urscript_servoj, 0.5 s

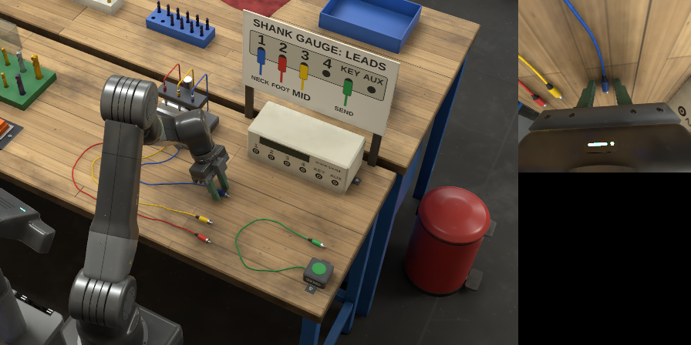R joints -14 45 93 -25 51 124, 552 -10 15, -1 -34 -94, 100 -4 0, 35. Torso joints 449. Base. Camera -574 -675 1629, 58 28 -76, 47 -88 3
servoj([-0.2506, 0.7906, 1.6161, -0.4365, 0.8871, 2.1652])
rq_move(174)
set_torso([0.449])
set_base([0.000, 0.000, 0.0000])

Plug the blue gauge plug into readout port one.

servoj([-0.2512, 0.7926, 1.6150, -0.4361, 0.8877, 2.1654])
rq_move(255)
set_base([0.000, 0.000, 0.0002])
